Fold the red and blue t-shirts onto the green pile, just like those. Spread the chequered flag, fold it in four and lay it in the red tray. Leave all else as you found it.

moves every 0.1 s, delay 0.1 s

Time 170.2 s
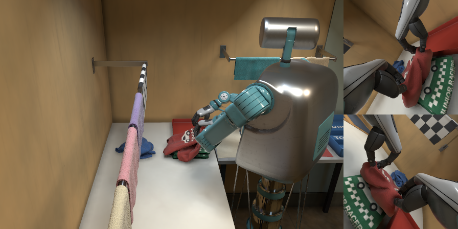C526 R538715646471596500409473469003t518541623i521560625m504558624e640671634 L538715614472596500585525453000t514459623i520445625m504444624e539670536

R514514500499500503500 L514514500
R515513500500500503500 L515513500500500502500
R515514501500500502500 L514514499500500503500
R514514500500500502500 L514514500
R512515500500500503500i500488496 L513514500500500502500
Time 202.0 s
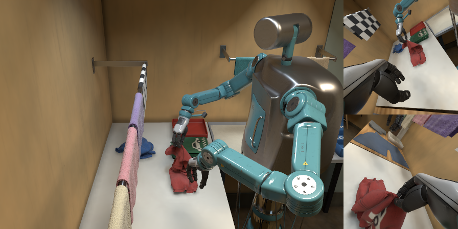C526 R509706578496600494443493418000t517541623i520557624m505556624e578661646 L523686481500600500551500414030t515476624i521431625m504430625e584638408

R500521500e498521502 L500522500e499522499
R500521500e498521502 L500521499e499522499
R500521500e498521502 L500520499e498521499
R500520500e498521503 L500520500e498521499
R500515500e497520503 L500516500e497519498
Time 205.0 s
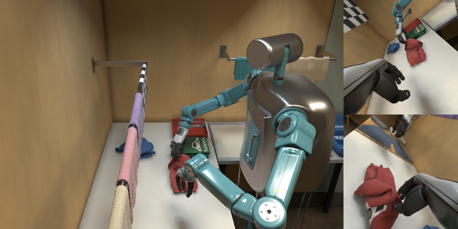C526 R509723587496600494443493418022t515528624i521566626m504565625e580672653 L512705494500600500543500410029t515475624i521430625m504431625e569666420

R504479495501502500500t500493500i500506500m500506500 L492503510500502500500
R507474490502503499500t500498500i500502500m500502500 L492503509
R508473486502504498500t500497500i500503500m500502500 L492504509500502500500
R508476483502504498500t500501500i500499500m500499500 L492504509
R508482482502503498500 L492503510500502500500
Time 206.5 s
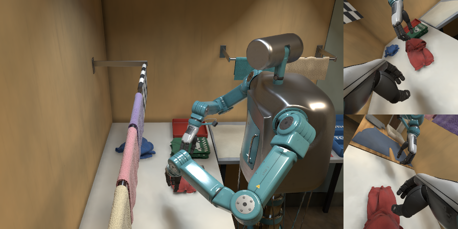C526 R519707562500600500436500423029t515525624i521569625m504569625e570679641 L501710507500600500535500406028t515475624i521432625m504431625e557671434

hold
hold
hold
R501501499 L500503502500501500500
R502503498500499500500 L500507505501502501500
R504505495500498500500 L500512508502503501500
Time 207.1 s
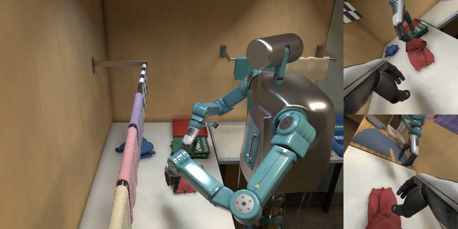C526 R520708560500600500436500423029t515525624i521569625m504569625e569680639 L500711508500600500534500406029t515475624i521432625m504431625e556671435

R505506494500498500500 L499515511503503501500
R506507492500498500500 L499518514504503501500
R507508491500498500500 L499520516505504501500
R507509491500498500500 L499522516505505501500
R507509491500497500500 L499522516504505502500
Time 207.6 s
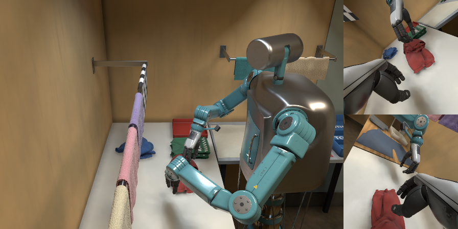C526 R523711557500600500439500421029t515525624i521569625m504569625e570682637 L500719515499600506528506404029t515475624i521432625m504431625e557676439

R507510491 L499522516504504502500
R507509492500498501500 L499521516504504502500
R506508492500498500500 L499519514504504501500
R505507493500498500500 L499517513504504501500
R504505495500498500500 L499513510
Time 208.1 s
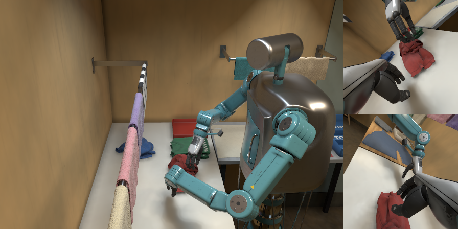C526 R526716552500600500442500419029t515525624i521569625m504569625e572684635 L499730523497599514520514403029t515475624i521432625m504431625e557680447

R503504496 L499509507502501501500
R502502498
hold
hold
hold
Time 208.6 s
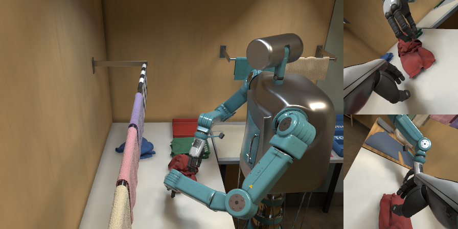C526 R528718551500600500443500418029t515525624i521569625m504569625e572685634 L499734526497598517518517403029t515475624i521432625m504431625e557682450

R498498504 L502498500499499500500
R497496508 L504496501498497499500
R494493514 L508494502497495499500
R492491519 L510493502497493499500t500501500i500499500m500499500
R489488523 L513492503496491498500
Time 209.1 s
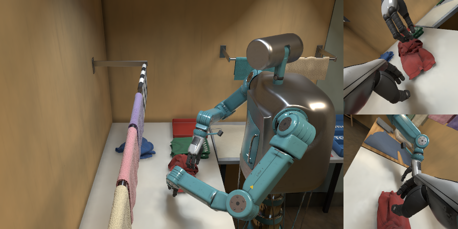C526 R526716555499600500443500418029t515525624i521569625m504569625e572684636 L501732527496599514523514404029t515475624i521432625m504431625e558682449

R487487527 L516491505495489497500t500502500i500498500m500498500
R484487528 L517492506494488497500
R482488528t500499500i500501500m500501500 L517494507494488498500i500498500
R482490525 L517496508494487498500m500499500
R481492523t500498500i500502500m500502500 L517497509495487498500
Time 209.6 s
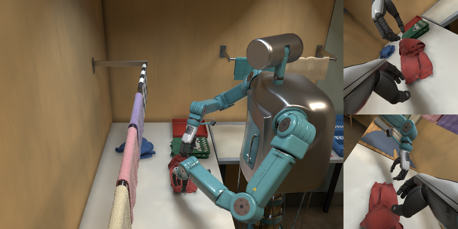C526 R518709569500600500443500418030t515525624i521569625m504569625e572675646 L510728529499600504543504410033t515477624i521429625m504429625e561684447

R480494521m500501500 L517500509497486498500
R479495519t500498500i500502500m500502500 L516503510499485499500
R477495517t500498500 L516507511500485500500
R476496516t500497500i500502500m500502500 L516510512500485500500
R476497515 L516512513500485500500
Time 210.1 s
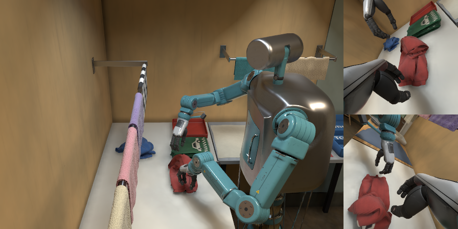C526 R507706579500600500443500418035t515522624i521572625m504572625e570670650 L518730534500600500565500424033t515477624i521429625m504429625e568690452

R476498513i500502500m500502500 L515513514500486500500
R479499510 L513512513500488500500
R482499507t500499500 L510512511499490500500
R487500505i500501500 L507509508500493501500
R491500503500500500500 L505507506500495501500
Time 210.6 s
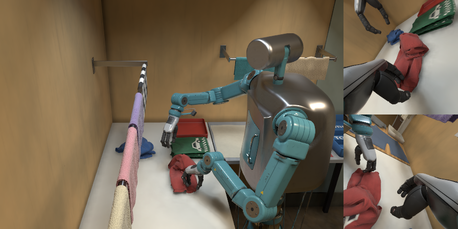C526 R496705585500600500443500418039t515520624i521574625m504574625e565668648 L525736540501600500580499440033t515477624i521429625m504429625e577697461

R496500501
L501501501
hold
hold
L501502500t500499500i500501500m500501500
L501503500t501494499i500504499m500502499
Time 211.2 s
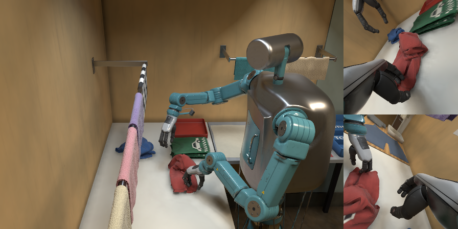C526 R495705585500600500443500418040t515520624i521574625m504574625e564668647 L526737541500600500582500443033t515477624i521429625m504429625e580698463

L502504500t500499500i500501500m500501500
L501505500t500495499i500503499m500502499
L501505500500499499500t500501501i500500501m500501501
L501504500t500497500i500502500m500501500
L501502500t501491498i499506499m500503499
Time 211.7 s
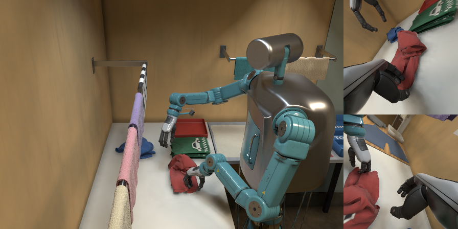C526 R495705585500600500443500418040t515520624i521574625m504574625e564668647 L527740541501600500582499443027t515473624i521431625m504431625e581698463

Lt500501500i500501500m500501500
Li500498501
hold
hold
hold
L500502500
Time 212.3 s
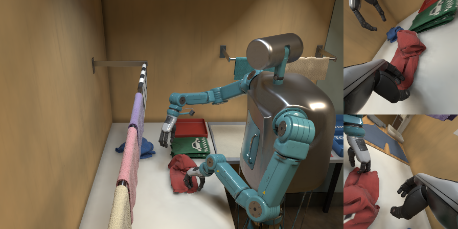C526 R495705585500600500443500418040t515520624i521574625m504574625e564668647 L527740541501600500582499443027t515474624i521432626m504432625e581698463

L500503500
L500505500500500501500
L500505500
L500505500
L500505500
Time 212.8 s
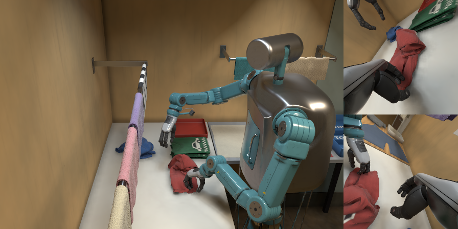C526 R495705585500600500443500418040t515520624i521574625m504574625e564668647 L527742541500600500582500443027t515474624i521432626m504432625e581699463

L500500500
Li500499500
hold
Lm500499500
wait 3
L500501500
Lm500499501
L500502500
hold
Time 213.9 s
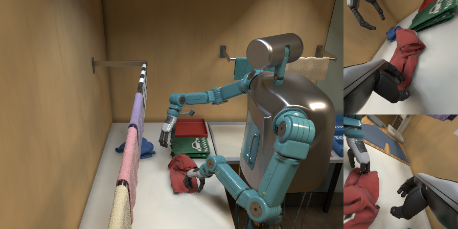C526 R495705585500600500443500418040t515520624i521574625m504574625e564668647 L527742541500600500582500443027t515474624i521432625m504432625e581699463

Li500501500m500501500
Lt500494499i500504499m500502499
Lt500499500i500502500m500502500
L501502500t500496500i500503500m500502500
Lt501491498i500507498m500504499
Lt502483495i500511497m500506498
L500503499t501488497
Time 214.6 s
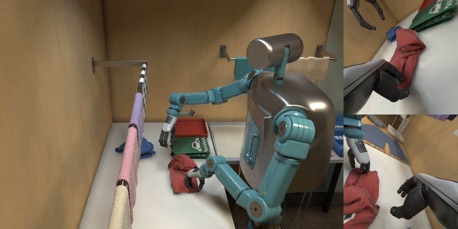C526 R495705585500600500443500418040t515520624i521574625m504574625e564668647 L527742542499600500582501443018t515469623i521436625m504435625e582699463

Lt500496499i500503500m500502500
Lt499503502i500499501
Lt499506502i500497501m500500501
L500502500i500497501m500500501
Lt500505501
Lt500503501m500499501
Lt500505502i500494502m500498502
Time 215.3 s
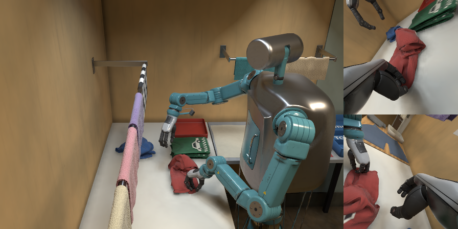C526 R495705585500600500443500418040t515520624i521574625m504574625e564668647 L527742542500600500582500443008t516464623i521443623m504440624e582699463

Lt500503501
Lt500494498i500500501m500501500
Lt501485496i500506499m500503499
Lt501482494i500508497m500504498
Li500507497m500504499
L501502499i500506498m500503499
